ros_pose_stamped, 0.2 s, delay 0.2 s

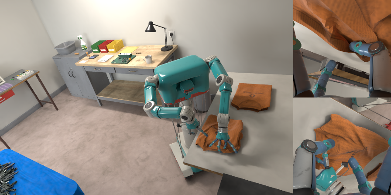R 535 -122 958, -17 26 -95, -44 84 31, 37, tips 0 -25 124, 96 0 108, 0 25 123, -93 0 111. L 670 -6 835, 45 -33 -83, -41 75 -52, 37, tips 0 26 123, 92 0 112, 0 -25 123, -94 0 111. Base. Camera 1563 -469 2000, -84 7 -54, 23 94 -23
right_pose: {position: {x: 0.5352, y: -0.1219, z: 0.9579}, orientation: {x: 0.235, y: -0.959, z: -0.149, w: 0.052}}
right_gripper: {position: 0.0372}
right_thumb: {thumb_x: 0.0000, thumb_y: -0.0252, thumb_z: 0.1236}
right_index: {index_x: 0.0960, index_y: 0.0000, index_z: 0.1085}
right_middle: {middle_x: 0.0000, middle_y: 0.0254, middle_z: 0.1231}
right_ring: {ring_x: -0.0930, ring_y: 0.0000, ring_z: 0.1114}
left_pose: {position: {x: 0.6704, y: -0.0061, z: 0.8353}, orientation: {x: -0.270, y: 0.918, z: -0.230, w: 0.176}}
left_gripper: {position: 0.0370}
left_thumb: {thumb_x: 0.0000, thumb_y: 0.0257, thumb_z: 0.1225}
left_index: {index_x: 0.0924, index_y: 0.0000, index_z: 0.1119}
left_middle: {middle_x: 0.0000, middle_y: -0.0247, middle_z: 0.1226}
left_ring: {ring_x: -0.0937, ring_y: 0.0000, ring_z: 0.1106}
base: {forward: 0.0000, left: 0.0000, turn_left: 0.000}

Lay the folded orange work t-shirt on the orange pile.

right_pose: {position: {x: 0.5354, y: -0.1218, z: 0.9581}, orientation: {x: 0.235, y: -0.959, z: -0.149, w: 0.052}}
right_gripper: {position: 0.0374}
right_thumb: {thumb_x: 0.0000, thumb_y: -0.0259, thumb_z: 0.1235}
right_index: {index_x: 0.0957, index_y: 0.0000, index_z: 0.1087}
right_middle: {middle_x: 0.0000, middle_y: 0.0261, middle_z: 0.1232}
right_ring: {ring_x: -0.0964, ring_y: 0.0000, ring_z: 0.1081}
left_pose: {position: {x: 0.6679, y: -0.0081, z: 0.8414}, orientation: {x: -0.269, y: 0.918, z: -0.230, w: 0.176}}
left_gripper: {position: 0.0349}
left_thumb: {thumb_x: 0.0000, thumb_y: 0.0245, thumb_z: 0.1230}
left_index: {index_x: 0.0958, index_y: 0.0000, index_z: 0.1084}
left_middle: {middle_x: 0.0000, middle_y: -0.0245, middle_z: 0.1228}
left_ring: {ring_x: -0.0960, ring_y: 0.0000, ring_z: 0.1085}
